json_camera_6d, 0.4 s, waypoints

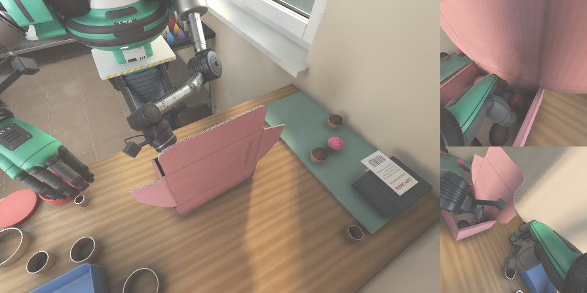R -283 55 390, 11 64 76, 86 31 -39, 40, tips 15 19 124, 21 74 126, 4 74 125, -13 75 122, -28 77 109. L -89 120 541, -6 86 50, -99 -12 8, 22, tips 14 -21 124, 15 -72 126, 6 -44 66, -10 -42 59, -22 -40 54. Base. Camera 1397, 0 -59 -81
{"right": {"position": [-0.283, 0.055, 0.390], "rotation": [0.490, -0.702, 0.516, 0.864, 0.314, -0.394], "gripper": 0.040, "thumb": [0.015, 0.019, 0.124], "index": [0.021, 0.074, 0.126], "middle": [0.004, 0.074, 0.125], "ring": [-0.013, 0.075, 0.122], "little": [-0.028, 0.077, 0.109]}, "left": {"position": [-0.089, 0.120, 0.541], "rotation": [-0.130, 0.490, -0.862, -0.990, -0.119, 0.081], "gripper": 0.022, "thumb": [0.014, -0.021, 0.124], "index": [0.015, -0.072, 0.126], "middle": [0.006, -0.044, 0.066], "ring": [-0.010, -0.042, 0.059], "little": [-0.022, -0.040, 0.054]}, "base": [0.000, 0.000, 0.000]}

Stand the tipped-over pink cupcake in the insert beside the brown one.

{"right": {"position": [-0.283, 0.055, 0.390], "rotation": [0.490, -0.702, 0.516, 0.864, 0.314, -0.394], "gripper": 0.040, "thumb": [0.015, 0.020, 0.124], "index": [0.021, 0.073, 0.125], "middle": [0.004, 0.074, 0.125], "ring": [-0.013, 0.075, 0.122], "little": [-0.028, 0.077, 0.109]}, "left": {"position": [-0.088, 0.120, 0.541], "rotation": [-0.130, 0.490, -0.862, -0.989, -0.119, 0.082], "gripper": 0.026, "thumb": [0.014, -0.018, 0.124], "index": [0.015, -0.075, 0.126], "middle": [0.006, -0.044, 0.066], "ring": [-0.010, -0.041, 0.060], "little": [-0.021, -0.040, 0.053]}, "base": [0.000, 0.000, 0.000]}
